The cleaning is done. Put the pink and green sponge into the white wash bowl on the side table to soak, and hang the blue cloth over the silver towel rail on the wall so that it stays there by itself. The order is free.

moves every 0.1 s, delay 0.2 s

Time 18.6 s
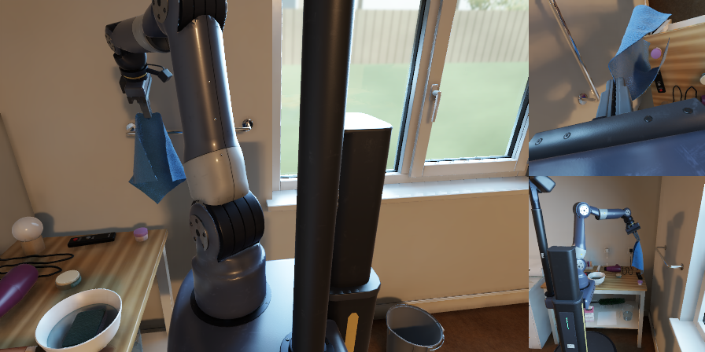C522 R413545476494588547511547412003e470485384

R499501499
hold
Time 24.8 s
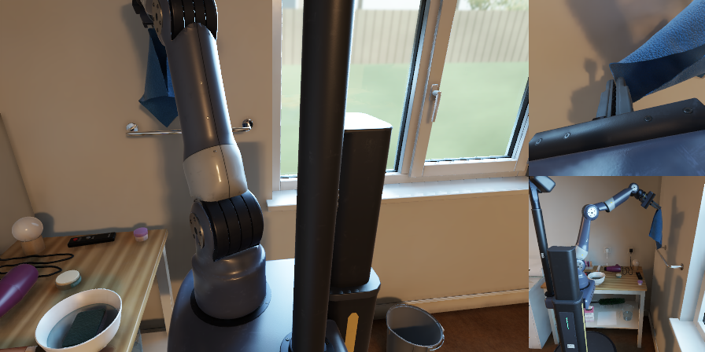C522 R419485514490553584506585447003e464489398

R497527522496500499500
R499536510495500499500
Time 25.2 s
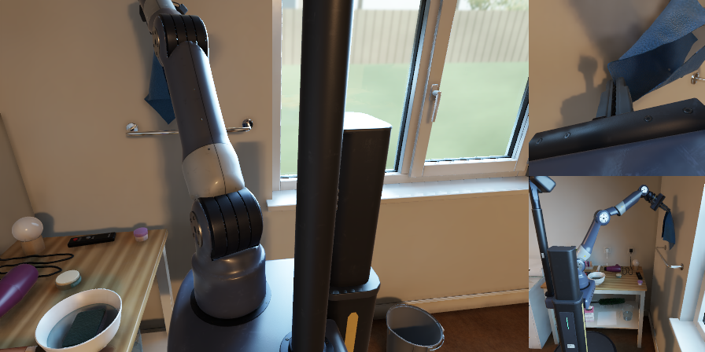C522 R417491529490556582507583445003e458497414

R500544497493500499500
R500544498493500499500
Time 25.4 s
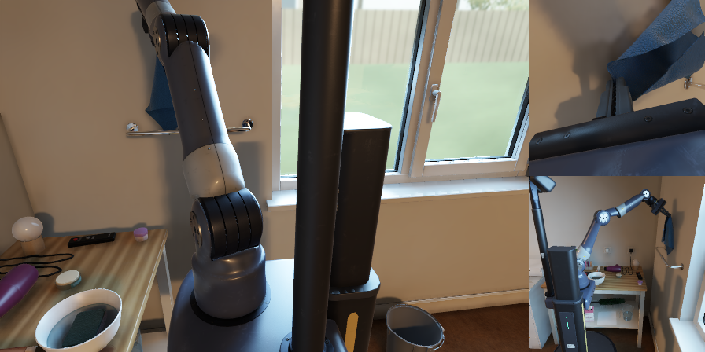C522 R417500529490559580507580441003e459496412

R500544499493500499500
R501545497492500499500
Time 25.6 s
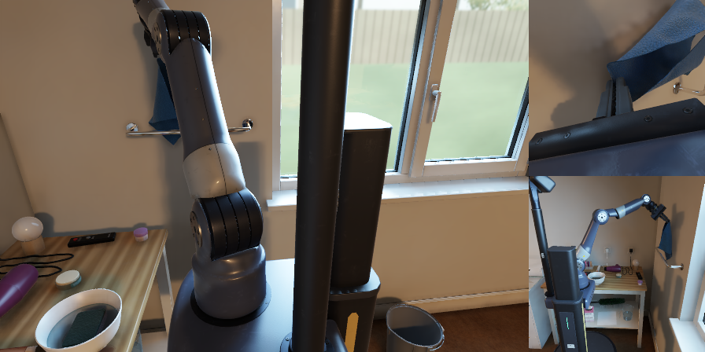C522 R417510529491564577508577437003e460495411

R501544495492500499500
R502539485493500499500
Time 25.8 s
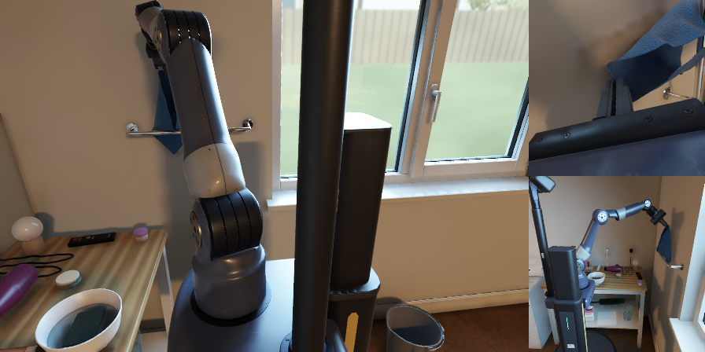C522 R417520529491568573508574433003e460495411

R504533472494500499500
R505524461494500499500
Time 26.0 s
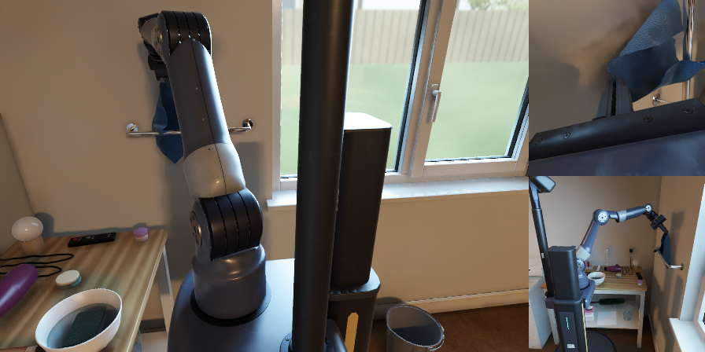C522 R417528528492571570509570429003e460496412

R505518455494500500500
R505518454495500500500
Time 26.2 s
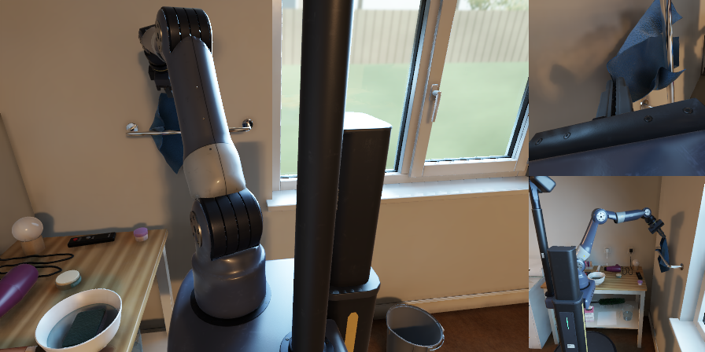C522 R418538522492575566509566425003e461494408

R506522457495500499500
R505528464495500499500
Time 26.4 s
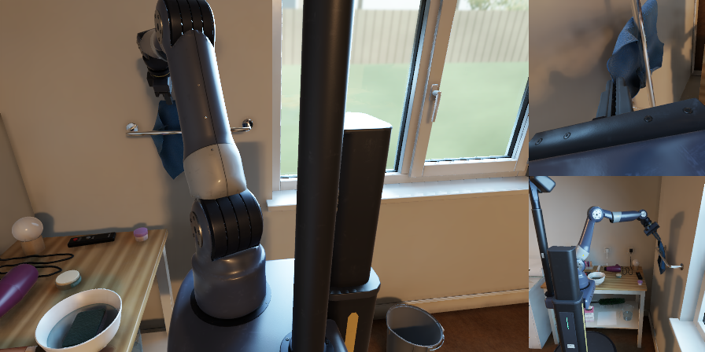C522 R419542513492578562509563423003e464490402

R504533470495500499500
R503535475495500500500
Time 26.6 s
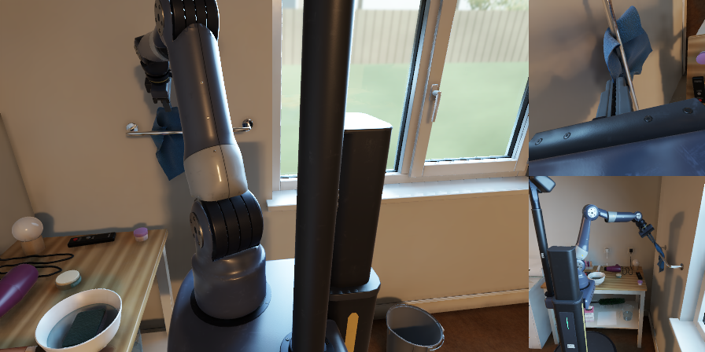C522 R420547503493580560510560421003e466488396

R502537478496500500500
R502537485497500499500
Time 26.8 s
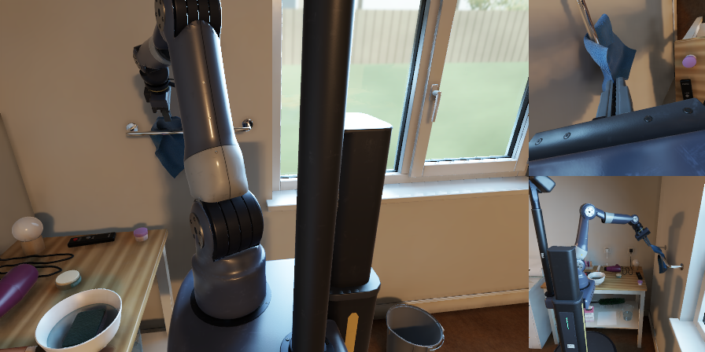C522 R421554497493582557510557419003e468487392

R501536492497500499500
R500533499
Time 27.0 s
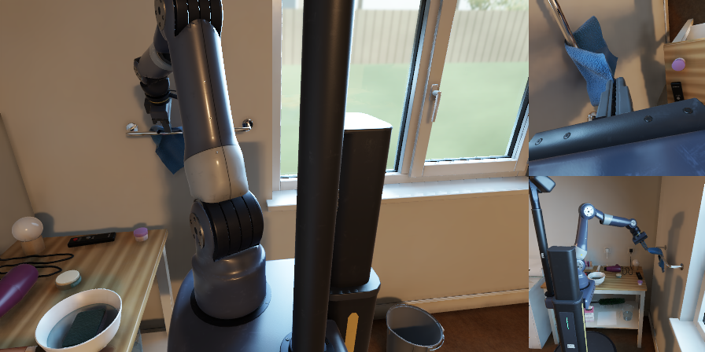C522 R421563492493584554510555417003e468486391

R500530504498500500500
R500530507498500500500
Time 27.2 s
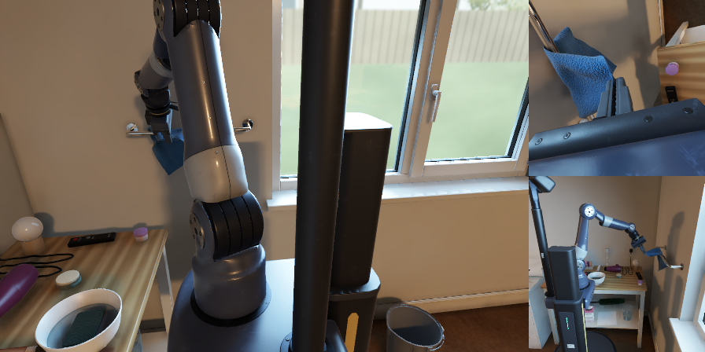C522 R422571490494585553510553416003e467487393

R499529508
R499525506499500500500
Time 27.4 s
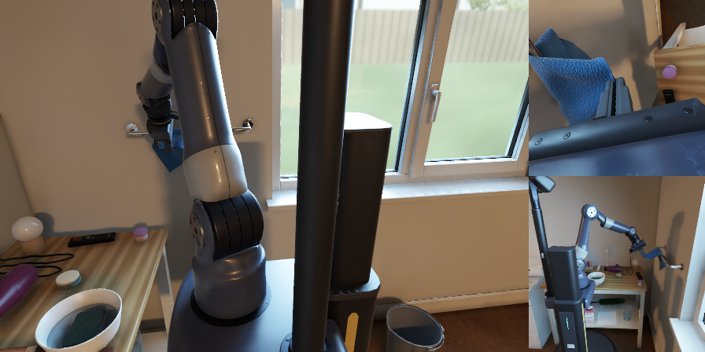C522 R422578491494585552510552415003e465488396

R499521504
R500512503499500500500
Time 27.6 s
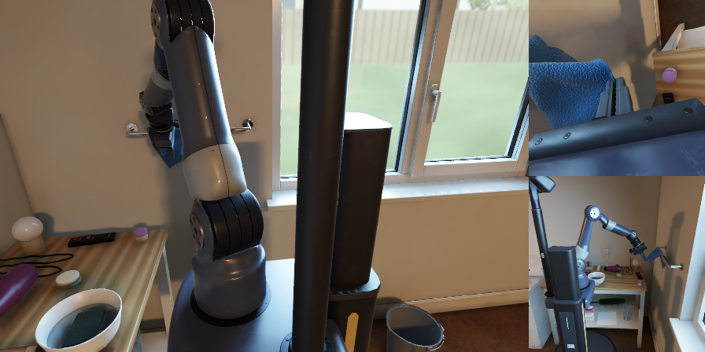C522 R421584492494586551510551415003e463490400

hold
hold
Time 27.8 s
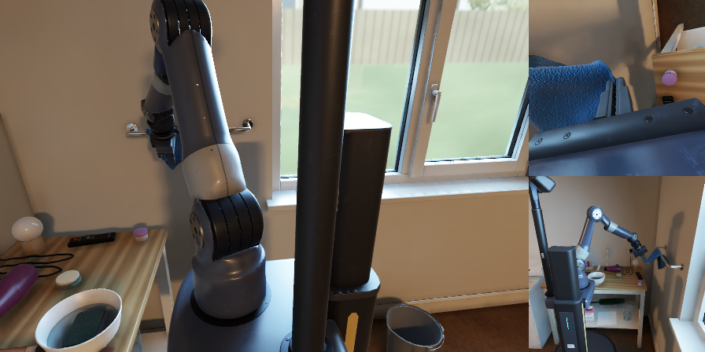C522 R421589494494586550510551414003e461491403

R500499499
hold
